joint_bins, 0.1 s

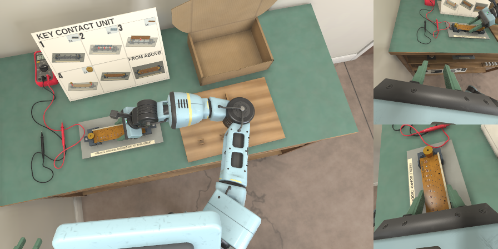R joints 108 70 -71 111 -89 56 -8, 569 -283 28, 44 46 -77, 73 -68 0, 53. L joints 90 42 -25 119 -99 86 1, 535 159 154, 41 -65 -64, -85 -53 0, 40. Torso joints 281. Base. Camera 230 -237 1049, 13 -21 -97, -82 -57 1

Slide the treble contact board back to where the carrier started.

128 132 129 131 130 129 129 99 128 128 128 128 128 128 128 93 128 128 128 128
